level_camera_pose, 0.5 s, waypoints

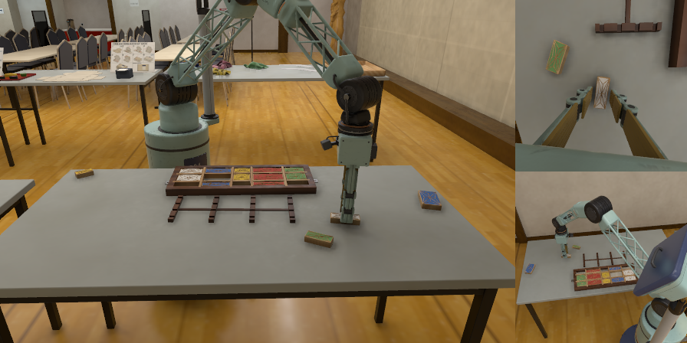R 257 544 943, 0 100 0, 18 0 98, 46. Base. Camera 585, 0 41 91, 100 0 0
R564636486500600500518500598046 B500500500

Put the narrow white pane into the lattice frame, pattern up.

R564637486500600500518500598021
